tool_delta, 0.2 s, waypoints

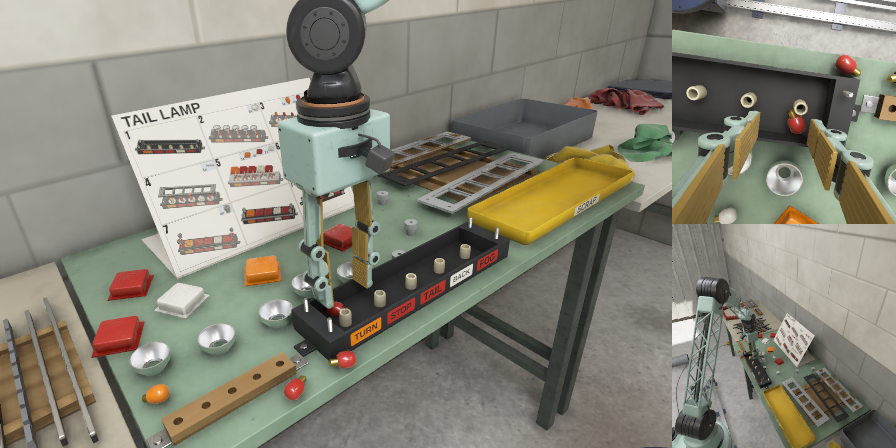R -9 384 558, 0 100 0, -79 0 -62, 61. Base. Camera 444, -2 46 89, 100 5 0

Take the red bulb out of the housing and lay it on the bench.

R499500510500500500500 B500500500
